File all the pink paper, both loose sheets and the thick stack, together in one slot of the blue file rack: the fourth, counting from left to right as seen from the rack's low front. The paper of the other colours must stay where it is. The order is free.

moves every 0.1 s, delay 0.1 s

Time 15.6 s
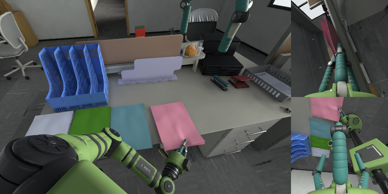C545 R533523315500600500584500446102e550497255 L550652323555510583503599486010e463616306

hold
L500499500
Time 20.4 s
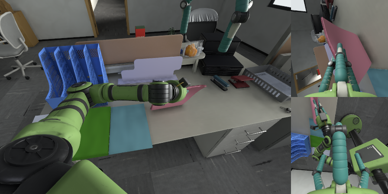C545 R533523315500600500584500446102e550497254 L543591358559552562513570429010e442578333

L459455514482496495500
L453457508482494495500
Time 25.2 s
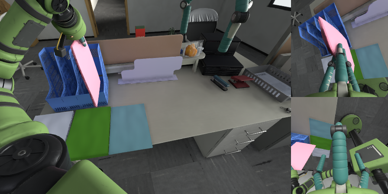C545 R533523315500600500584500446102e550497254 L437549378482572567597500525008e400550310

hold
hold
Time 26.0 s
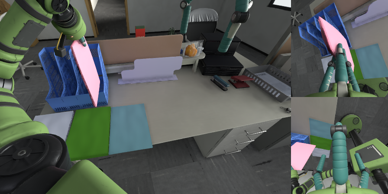C545 R533523315500600500584500446102e550497254 L437549378482572567597500525008e400550310

hold
L498501506
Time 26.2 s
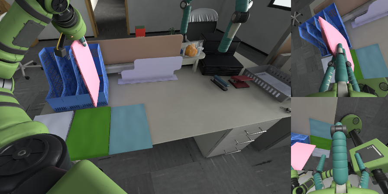C545 R533523315500600500584500446102e550497254 L437549378482572567597500525008e400550310

L495502514
L491503529
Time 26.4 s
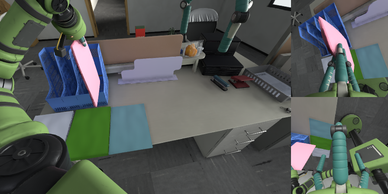C545 R533523315500600500584500446102e550497255 L436549378482572567597500525008e400550311

L489503542
L487503553e520506521
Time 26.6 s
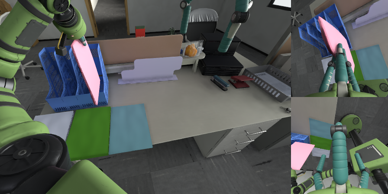C545 R533523315500600500584500446102e550497255 L436549381482572567597500526008e400551312

L488502558e525505524
Re499500500 L488500560501499500500e528502526
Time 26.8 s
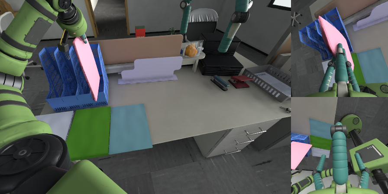C545 R533523315500600500584500446102e550497254 L433550391483573567597500525008e404552315

L489500559e533501527
L489502557
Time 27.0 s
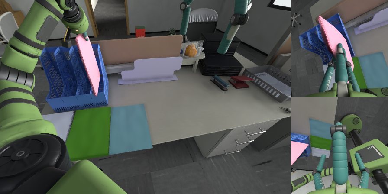C545 R533524315500600500584500446102e550497254 L431551399483573566597500525008e409553320

L490507552
L493520539
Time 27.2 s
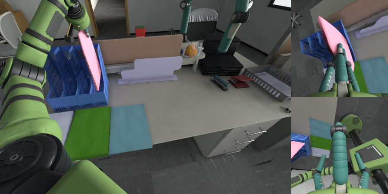C545 R533523315500600500584500445102e550497254 L429551410483573566597499526008e415553325

L496534524
L498546511
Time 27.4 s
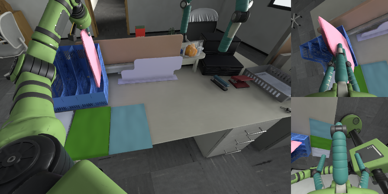C545 R533523315500600500584500445102e549497254 L427553420483573566597499526008e420552328

L498553504
L500555501
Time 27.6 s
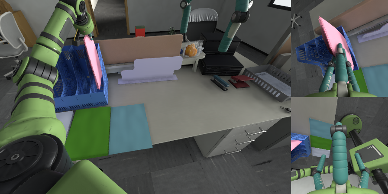C545 R533523315500600500584500446102e549497254 L427559423482572567596500526008e418555327

L501554500
L501545500
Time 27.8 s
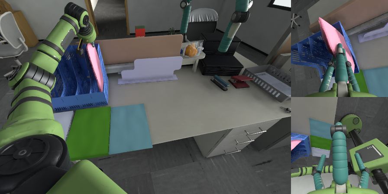C545 R533523315500600500584500446102e550497254 L426571424482572567596500526008e416559325

L499535499
L493523497
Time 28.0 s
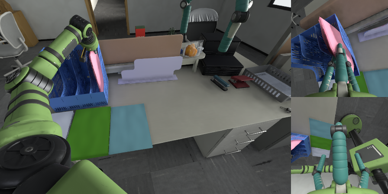C545 R533523315500600500584500446102e550497254 L427578424482572567596500526008e413561323

L487516496
L487508496
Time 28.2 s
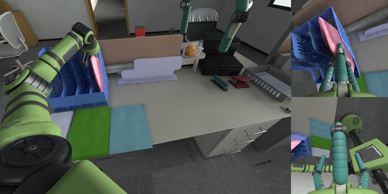C545 R533523315500600500584500446102e549497254 L426585424482572567597500526008e412562322

hold
L498502500
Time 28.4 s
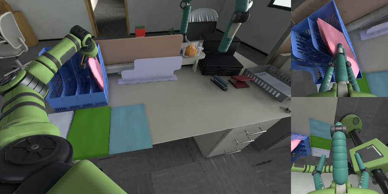C545 R533523315500600500584500446102e549497255 L424587423482572567597500526008e410561321

hold
hold
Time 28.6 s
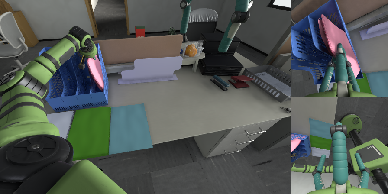C545 R533523315500600500584500446102e550497255 L423587423482572567597499526008e410561320

hold
hold
